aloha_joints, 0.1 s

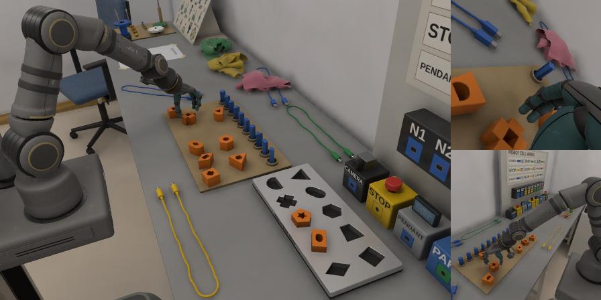R joints -27 21 5 110 -22 13 25, 474 258 53, 0 0 -100, 90 44 0, 53, tips 12 6 104, 20 72 105, 5 72 105. Torso joints 526. Base. Camera 247 -823 635, 25 79 -56, 93 -35 -7
[-0.471, 0.364, 0.089, 1.924, -0.388, 0.230, 0.438, 0.66, 0.012, 0.006, 0.104, 0.020, 0.072, 0.105, 0.005, 0.072, 0.105, 0.526, 0.000, 0.000, 0.000]

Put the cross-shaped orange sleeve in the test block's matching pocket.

[-0.511, 0.399, 0.044, 1.934, -0.417, 0.182, 0.476, 0.67, 0.012, 0.005, 0.104, 0.020, 0.072, 0.105, 0.005, 0.072, 0.105, 0.526, 0.000, 0.000, 0.000]
